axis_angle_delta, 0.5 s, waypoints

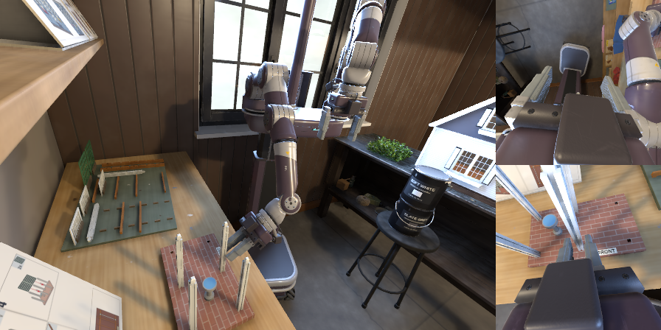R 572 -322 929, 28 -77 -57, -94 -34 0, 25. L 414 0 1243, 0 0 -100, 0 -100 0, 94. Base. Camera 1019 -389 1448, -87 17 -46, 14 98 11

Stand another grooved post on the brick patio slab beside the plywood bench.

right position: -5.2 -1.3 2.0; rotation: 0.72 0.00 -0.69 16.6; gripper: 2.8
left position: 0.0 0.2 0.0
base: 0.0 0.0 0.0
